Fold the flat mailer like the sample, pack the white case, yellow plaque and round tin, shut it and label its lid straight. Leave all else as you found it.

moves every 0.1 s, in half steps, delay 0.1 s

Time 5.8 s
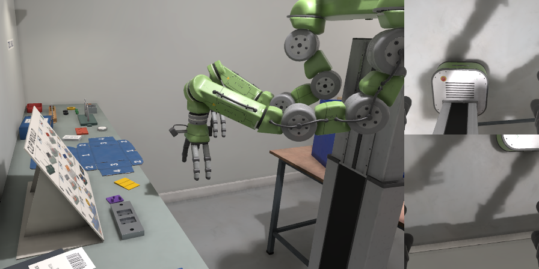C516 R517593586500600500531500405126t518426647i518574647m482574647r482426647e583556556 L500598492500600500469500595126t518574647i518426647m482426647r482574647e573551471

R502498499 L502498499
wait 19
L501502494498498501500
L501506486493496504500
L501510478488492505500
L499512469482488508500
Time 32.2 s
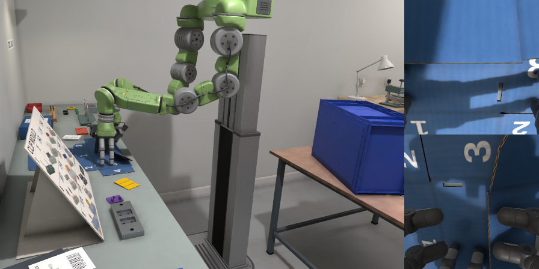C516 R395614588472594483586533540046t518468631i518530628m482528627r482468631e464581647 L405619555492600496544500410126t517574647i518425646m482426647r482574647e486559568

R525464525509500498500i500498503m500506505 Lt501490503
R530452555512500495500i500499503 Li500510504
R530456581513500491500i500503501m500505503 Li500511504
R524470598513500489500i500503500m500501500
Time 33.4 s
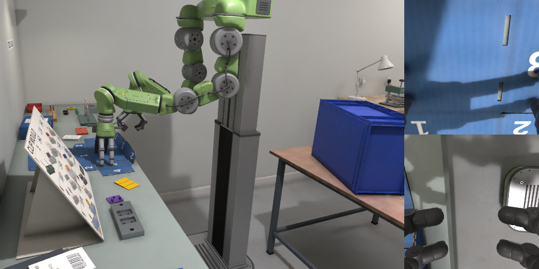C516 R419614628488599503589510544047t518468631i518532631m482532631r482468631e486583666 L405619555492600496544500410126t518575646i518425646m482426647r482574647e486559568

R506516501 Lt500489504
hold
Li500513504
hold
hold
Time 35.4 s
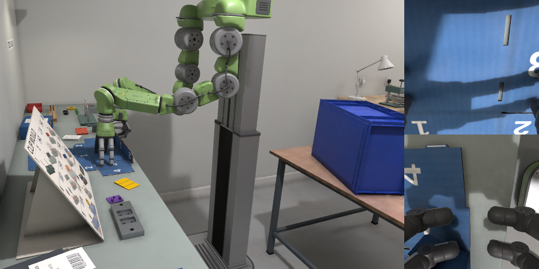C516 R400618612483598493586519547028t518477631i518521631m482521631r482481630e470583656 L405619555492600496543500410126t519575646i518426646m482426647r482574647e486559568

R522500452495500505500t500504500i500495500m500495500r500505500
R526502459t500504500i500495500m500495500r500505500 Li500516505
R525502465t500504500i500495500m500499500r500500499
R521502474t500504500i500495500r500499500 Lt499487504
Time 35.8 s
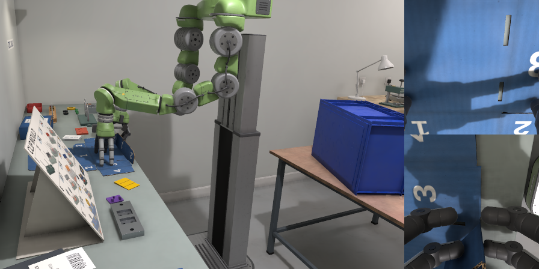C516 R404618602480598490586522546017t518481631i518515631m482516631r482486631e472583655 L405619555492600496543500410126t519575646i518425646m482426647r482574647e486559568

R516502485t500504500i500496500
R513500491t500505500i500501500
R510500492t500505500i500501500
Rt500500499i500499499m500499499
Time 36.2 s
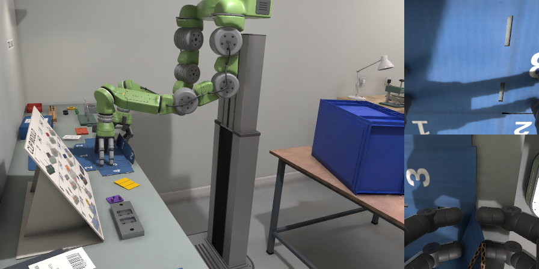C516 R407618600480598490586522546010t518487631i518513631m482517631r482484631e473583655 L405619555492600497543500410126t517575646i518427647m482426647r482574647e486559568

Rt500500499i500494498m500495498r500505498 Lt501487504i500514505
Rt500502497i500489495m500491496r500509496
Rt500506496i500486492m500488494r500513493
Lt501488504
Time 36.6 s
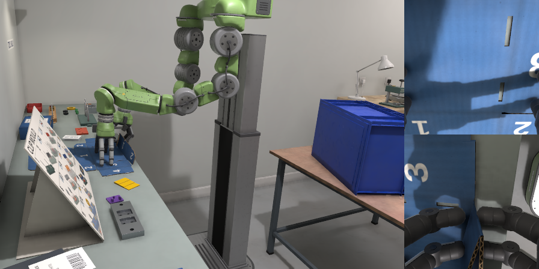C516 R408619599481598489586522546005t518489629i518510630m482511628r482488629e473583655 L405619555492600497542500409126t518574647i518426647m482426647r482574647e486559568

R499500498
Ri500490494m500495497r500509495 Lt501488504
hold
Ri500492496m500496498r500507497 Li500514504
Ri500497499m500499499r500503499
Rt500499500i500501500m500501500r500499500 Lt501489504
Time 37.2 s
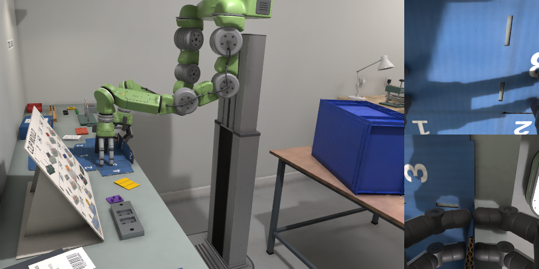C516 R408619599481598489586522546002t518492627i518510630m482510628r482487630e473583655 L405619555492600497542500409126t518574647i518427647m482426647r482574647e486559568

Rt500498500
Rt500497500i500502500m500502500r500498500 Li500513504
Rt500497500i500502500m500503500r500497500 Lt502489503
Rt500494501i500508500m500506501r500494500
Rt500488502i500515499m500512501r500487500
Rt500483504i500520499m500517502r500480500
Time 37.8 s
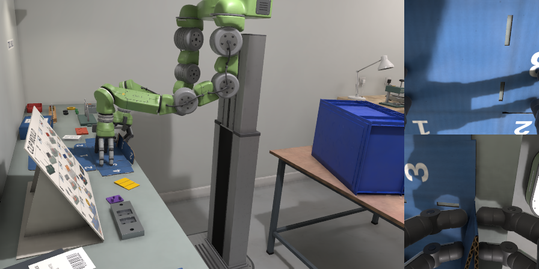C516 R408618599481598489586522546009t518488627i518513630m482513628r482484630e473583655 L405619555492600497542500409126t518574647i518427647m482426647r482574647e486559568

Rt500485502i500515500m500515502r500478502
Rt500490502i500508501r500487503 Li500513504
Rm500505501r500498503
R500500500r500504501
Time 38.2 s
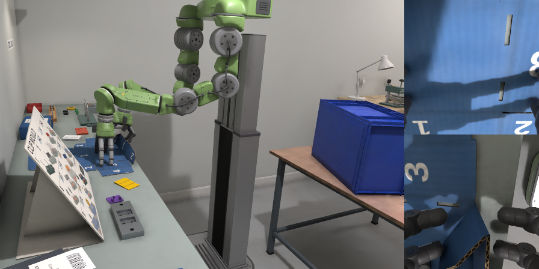C516 R408618599481598489586522546046t518469631i518532630m482530630r482461632e473583655 L405619555492600497542500409126t519574647i518426647m482426647r482574647e486559568

R503498505500502500500t500499500r500505500 Lt501490503i500512504
R504496507r500504500
R504486509502502499500r500503500
R502476511503502497500r500503500
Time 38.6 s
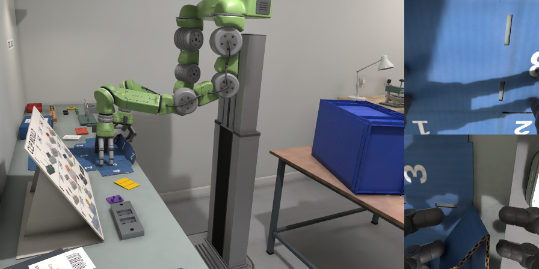C516 R408618600481598490586522545048t518468631i518532631m482531631r482466633e473583655 L405619555492600497542500409126t519574646i518426647m482426647r482574647e486559568

R499464514503500495500r500501500
R492454517502504490500
R470448515500520484500r500499500
R443448513499538479500 Lt500490504
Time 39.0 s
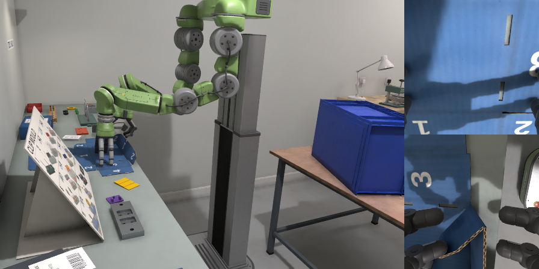C516 R408609604486599492589517543048t518468631i518532631m482532631r482467633e468580652 L405619555492600497542500409126t519574646i518426647m482426647r482574647e486559568

R432460508497556477500r500501498
R438476502499568477500
R448490494501572478500r500501498
R454500487505572481500 Lt501491503
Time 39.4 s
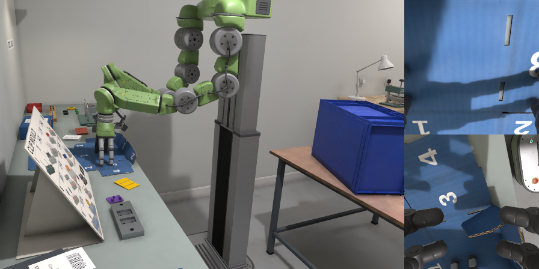C516 R395602605499600494600501502048t518468631i518532631m482532631r482468631e453569646 L405619555492600497542500409126t518574647i518427647m482426647r482574647e486559568

R456506485505574481500 Li500511504
R456508485504574482500
R456508487504574482500
R456508487504572482500
